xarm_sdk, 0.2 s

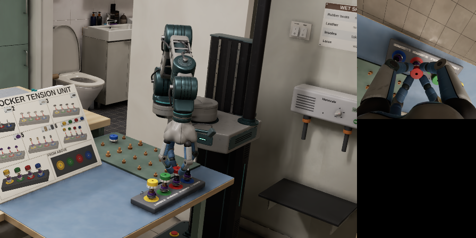R 538 234 88, 0 0 -100, 91 -41 0, 27, tips 0 -23 157, 24 0 157, 0 23 158, -23 0 157. Base. Camera 1753 1059 722, -78 -54 -31, -59 80 9
arm.set_servo_cartesian([537.6, 234.3, 87.8, 180.0, -0.2, 66.1])
arm.set_gripper_position(145)
arm.move_thumb(0.0, -23.2, 157.4)
arm.move_index(23.5, 0.0, 156.9)
arm.move_middle(0.0, 23.2, 157.5)
arm.move_ring(-23.0, 0.0, 157.0)
base.move(0.0, 0.0, 0.0)

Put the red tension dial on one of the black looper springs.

arm.set_servo_cartesian([537.7, 234.2, 87.9, 180.0, -0.2, 38.1])
arm.set_gripper_position(66)
arm.move_thumb(0.0, -18.0, 155.3)
arm.move_index(14.5, -1.0, 153.0)
arm.move_middle(-1.0, 13.3, 153.6)
arm.move_ring(-14.4, -1.0, 153.3)
